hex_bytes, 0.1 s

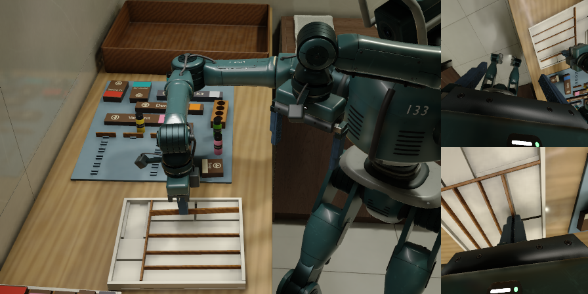R -92 898 902, 5 100 0, 0 0 100, 4. L 150 608 760, 0 100 0, -80 0 60, 110. Base. Camera 956, 0 62 78, 100 0 0

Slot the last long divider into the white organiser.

7F47FD829800800800FFF800800800800800800000800800800
